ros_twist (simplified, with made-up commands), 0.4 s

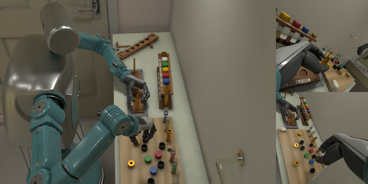R 431 -356 204, 0 0 -100, 85 53 0, 24, tips 15 27 124, 21 66 126, 4 67 126. L 445 -51 80, -11 -98 -14, -99 12 -3, 27, tips 15 -26 124, 21 -68 125, 4 -68 125. Base. Camera 367 -965 1066, 6 70 -72, 100 -8 0

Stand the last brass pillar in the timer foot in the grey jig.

right_twist: {linear: {x: 0.119, y: 0.106, z: 0.018}, angular: {x: 0.00, y: 0.00, z: -0.33}}
right_gripper: {position: 0.024}
right_thumb: {thumb_x: 0.000, thumb_y: 0.000, thumb_z: 0.000}
right_index: {index_x: 0.000, index_y: 0.000, index_z: 0.000}
right_middle: {middle_x: 0.000, middle_y: 0.000, middle_z: 0.000}
left_twist: {linear: {x: 0.018, y: 0.081, z: 0.106}, angular: {x: 0.44, y: -0.30, z: -0.07}}
left_gripper: {position: 0.055}
left_thumb: {thumb_x: 0.002, thumb_y: 0.041, thumb_z: 0.000}
left_index: {index_x: 0.000, index_y: -0.041, index_z: 0.000}
left_middle: {middle_x: 0.001, middle_y: -0.040, middle_z: 0.000}
cmd_vel: {linear: {x: 0.000, y: 0.000}, angular: {z: 0.000}}
